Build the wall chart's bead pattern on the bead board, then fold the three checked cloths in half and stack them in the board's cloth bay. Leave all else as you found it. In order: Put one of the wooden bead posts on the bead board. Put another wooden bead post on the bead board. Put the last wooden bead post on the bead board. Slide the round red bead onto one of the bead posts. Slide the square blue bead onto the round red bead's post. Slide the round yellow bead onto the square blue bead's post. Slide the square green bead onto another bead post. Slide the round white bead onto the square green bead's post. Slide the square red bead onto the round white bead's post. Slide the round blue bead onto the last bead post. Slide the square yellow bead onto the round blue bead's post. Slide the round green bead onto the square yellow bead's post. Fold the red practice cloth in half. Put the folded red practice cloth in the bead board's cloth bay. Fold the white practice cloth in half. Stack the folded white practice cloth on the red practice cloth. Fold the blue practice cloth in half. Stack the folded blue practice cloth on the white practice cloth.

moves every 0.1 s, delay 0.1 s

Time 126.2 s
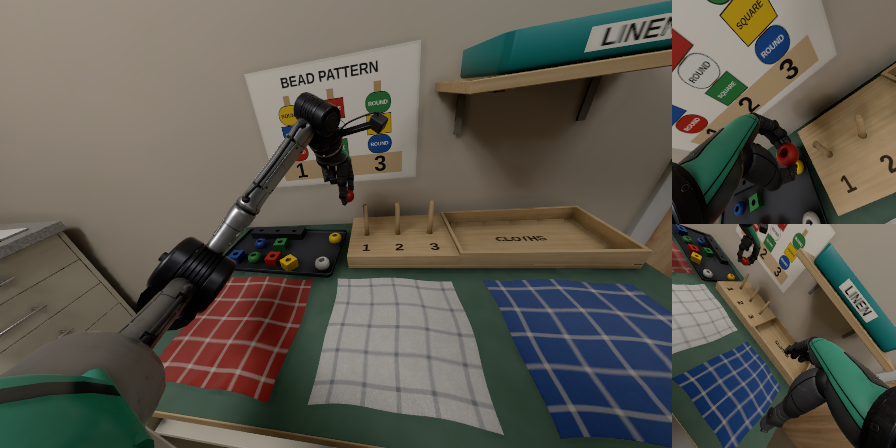C530 R592529288504600507480494598096t515488623i521606624m504606625r487607622l472604602e617538202 L500555380500600500484500401030t515475624i524429625m506432625r490458556l478458551e436554318 E532517

L523499498500501500500e515495503
L516500498
L511500499
hold
hold
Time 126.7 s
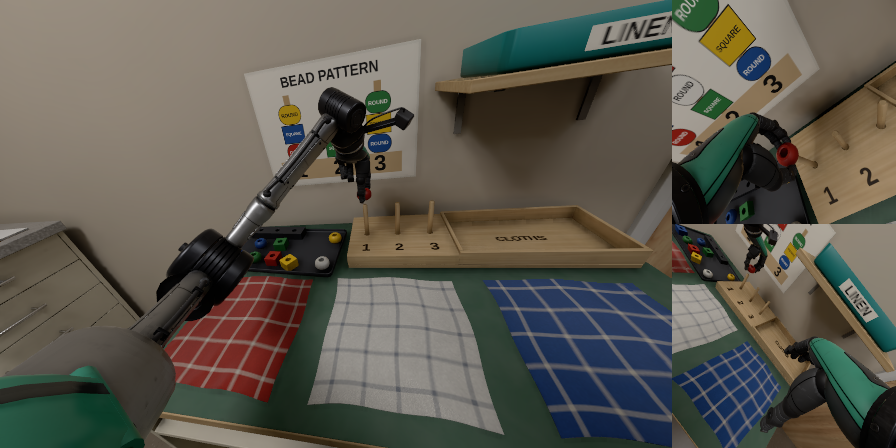C530 R592529288504600507480494598096t515488623i521606624m504606625r487607622l472604602e617538202 L509555379500600500483500401030t515475624i524429625m506432625r490458556l478458551e443553319 E532517

L500500500
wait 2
L500500499
L499501498
L499502498
L499503498
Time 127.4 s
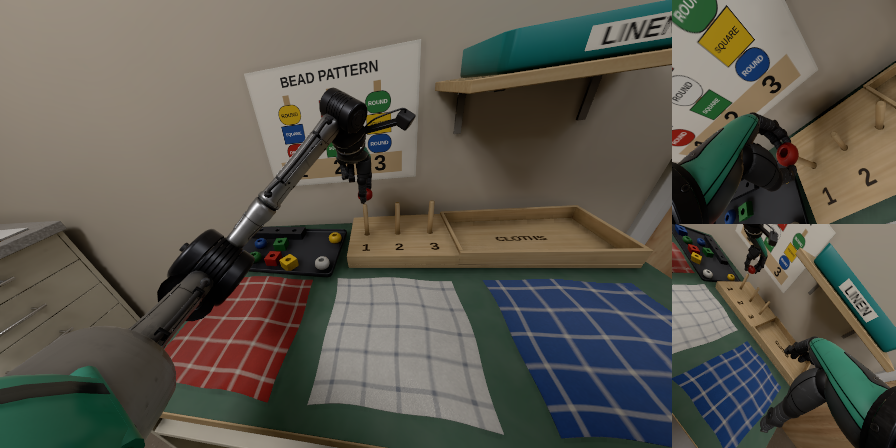C530 R592529288504600507480494598096t515488623i521606624m504606625r487607622l472604602e617538202 L509555379500600500483500401030t515475624i524429625m506432625r490458556l478458551e443553319 E532517

L499503498
L499504498
L499505499
L500506499
L500506500
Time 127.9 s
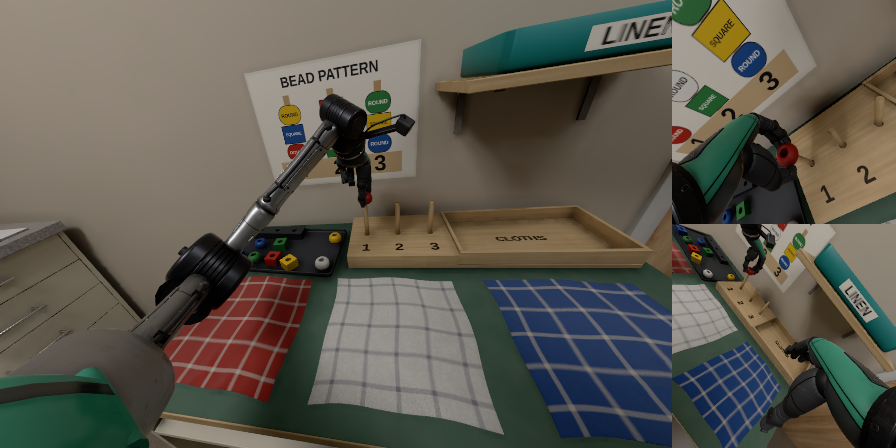C530 R592529288504600507480494598096t515488623i521606624m504606625r487607622l472604602e617538202 L509557378500600500483500401030t515475624i524429625m506432625r490458556l478458551e442554319 E532517

L500506500
L500505500
L500504499
L500503499
L499502500
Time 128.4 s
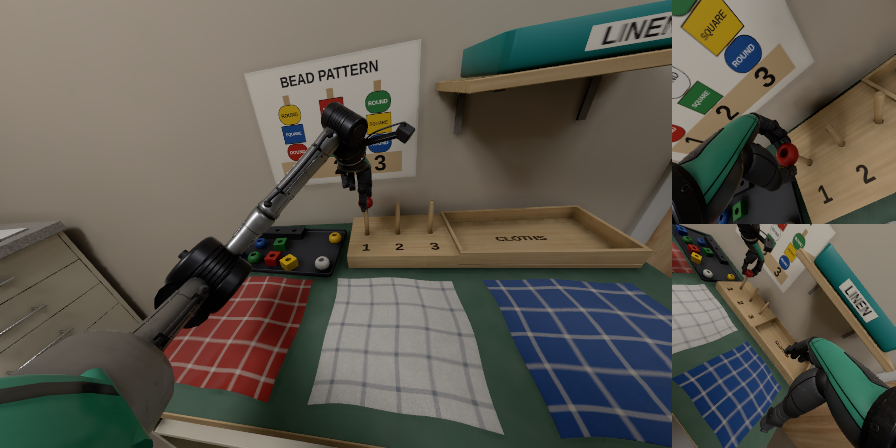C530 R592529288504600507480494598096t515488623i521606624m504606625r487607622l472604602e617538202 L509560378500600500483500401030t515475624i524429625m506432625r490458556l478458551e442556318 E532517

hold
hold
hold
L500502499
L500505499
L500509500
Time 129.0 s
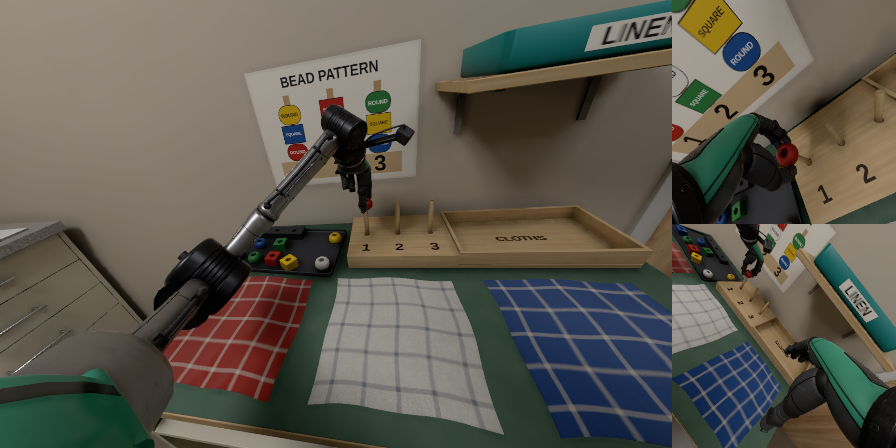C530 R592529288504600507480494598096t515488623i521606624m504606625r487607622l472604602e617538202 L509561378500600500483500401030t515475624i524429625m506432625r490458556l478458551e441556318 E532517

L500512500
L500516500
L500518500
L500519500
L500519499t502492499r500499500
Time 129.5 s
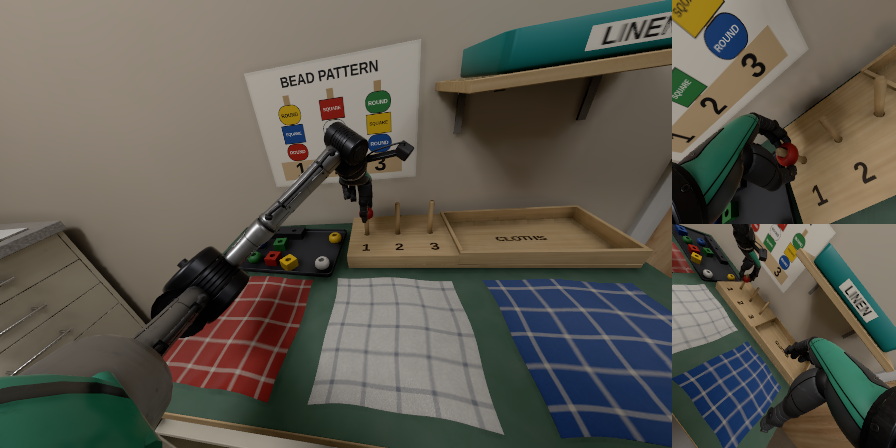C530 R592529288504600507480494598096t515488623i521606624m504606625r487607622l472604602e617538202 L509569378500600500483500401030t515475624i524429625m506432625r490458556l478458551e440560317 E532517

L500517499
L499515499
L499511500
L500507500
L500503500
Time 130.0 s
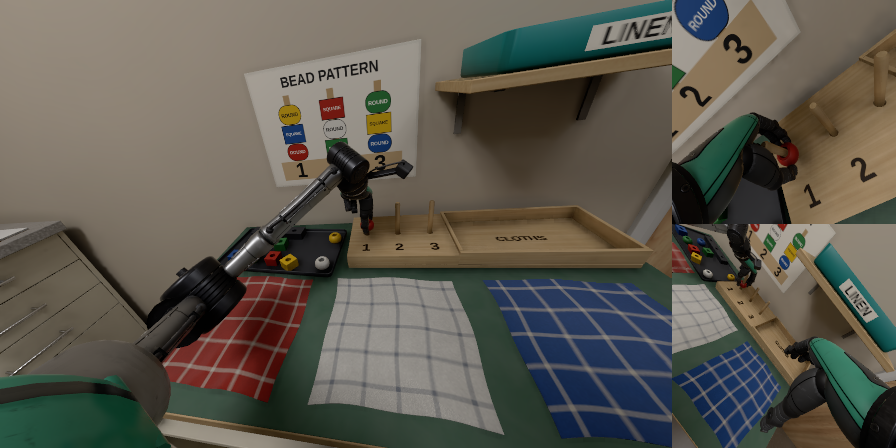C530 R592529288504600507480494598096t515488623i521606624m504606625r487607622l472604602e617538202 L509576378500600500483500401030t516475624i524429625m506432625r490457556l478458551e437563316 E532517

hold
L500500499t500492498i500505499
hold
hold
hold
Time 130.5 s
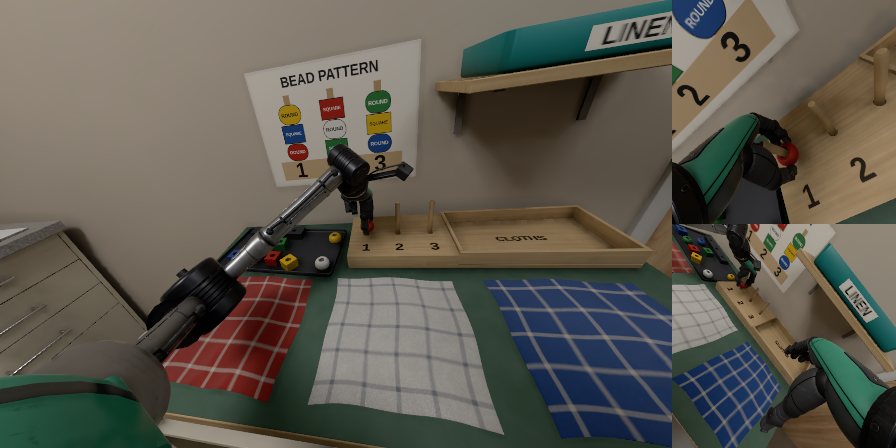C530 R592529288504600507480494598096t515488623i521606624m504606625r487607622l472604602e617538202 L509577378500600500483500401030t515475624i524429625m506432625r490457556l478458551e437564315 E532517

hold
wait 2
Lt500496499i500502499m500502499
Lt501500500i500501500m500501500
Lt500501500i500499500m500499500
Lt500502500i500498500m500498500
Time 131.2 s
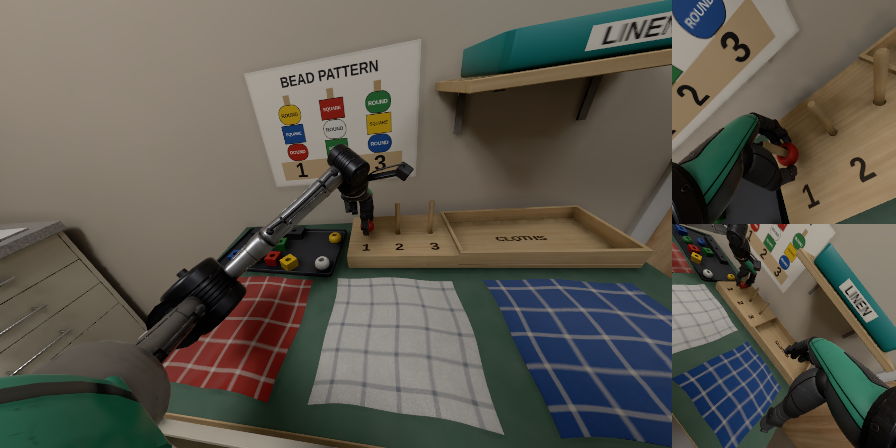C530 R592529288504600507480494598096t515488623i521606624m504606625r487607622l472604602e617538202 L509577378500600500483500401031t515476624i525428625m506431625r490457556l478458551e437564315 E532517

Lt500502500i500498500m500497500
Lt500503500i500497500m500497500
Lt500506500i500495500m500494500r500501502l501502502
Lt500506500i499497500r500502506l501502503
Li499498500m500496500r500501505l501502505
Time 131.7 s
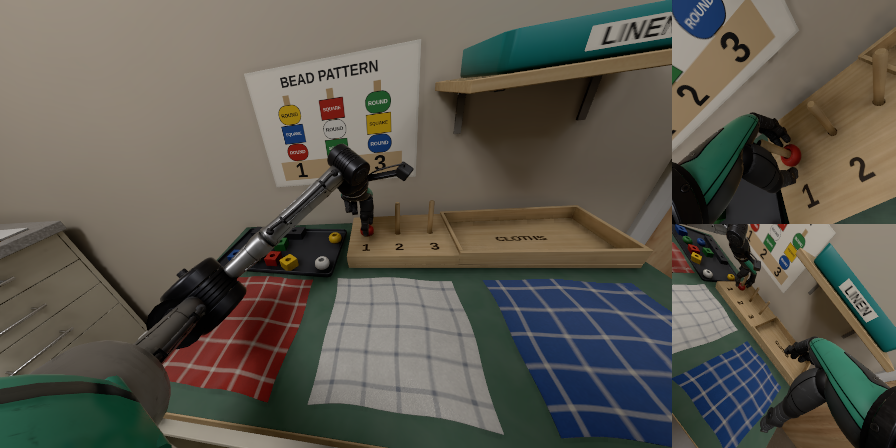C530 R592529288504600507480494598096t515488623i521606624m504606625r487607622l472604602e617538202 L509577378500600500483500401041t515480624i525424625m506425625r490458557l478459552e437564315 E532517

Lr500501503l500501503
Lr500500502
Lr500500502l500500502
Lr500500502
Lr500500502
